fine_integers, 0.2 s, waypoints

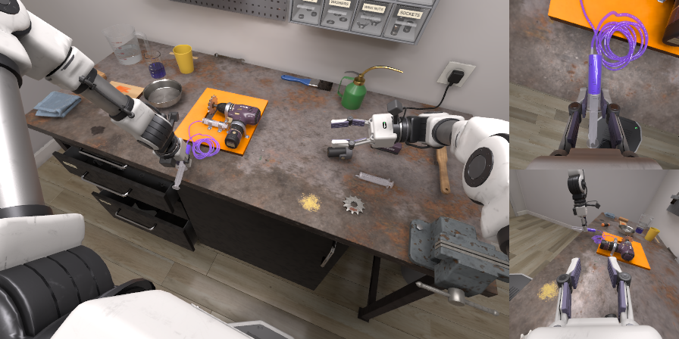R 653 46 188, -28 93 -23, 91 33 25, 46. L 483 448 47, 33 10 -94, 34 -94 1, 20. Camera 123 35 673, 55 26 -80, 42 -91 0
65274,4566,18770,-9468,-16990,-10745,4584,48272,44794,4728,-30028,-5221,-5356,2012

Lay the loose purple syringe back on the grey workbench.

65333,4505,18741,-9456,-16976,-10750,4586,48181,44886,2496,-30009,-5003,-5326,1232
